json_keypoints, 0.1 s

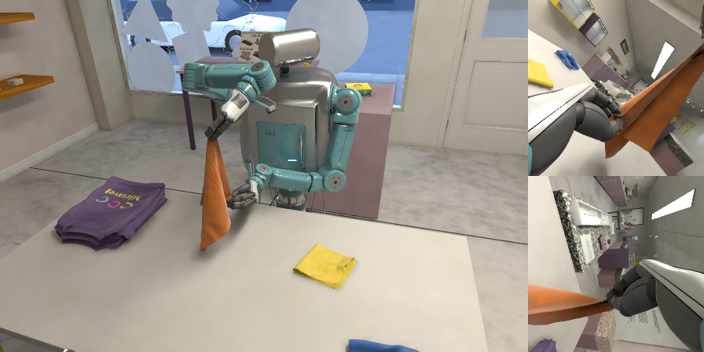R 585 -56 1216, 25 -65 -72, 97 17 18, 0, tips 13 46 122, 22 53 125, 4 53 124. L 521 -61 960, 79 -61 0, -61 -79 0, 0, tips 16 -48 120, 23 -57 124, 5 -55 123. Base. Camera 1458 420 1618, -82 -31 -48, -33 94 -4
{"right": {"points": [555.2, 21.4, 1302.7, 574.9, -58.0, 1214.4, 594.3, -54.7, 1218.0], "thumb": [13.4, 46.3, 121.6], "index": [21.6, 52.5, 125.0], "middle": [4.2, 53.4, 124.2]}, "left": {"points": [426.3, 12.3, 959.6, 515.2, -68.9, 959.9, 527.4, -53.0, 959.9], "thumb": [16.0, -47.9, 119.7], "index": [23.1, -56.8, 124.5], "middle": [4.6, -54.6, 122.8]}, "base": [0.0, 0.0, 0.000]}

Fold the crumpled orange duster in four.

{"right": {"points": [555.2, 21.6, 1302.7, 574.9, -58.0, 1214.5, 594.3, -54.7, 1218.1], "thumb": [19.0, 72.1, 107.5], "index": [19.3, 32.2, 114.6], "middle": [4.8, 43.4, 119.7]}, "left": {"points": [426.5, 13.0, 959.3, 515.1, -68.5, 959.7, 527.4, -52.7, 959.8], "thumb": [18.8, -68.5, 108.8], "index": [20.0, -36.9, 115.5], "middle": [4.7, -48.5, 120.1]}}
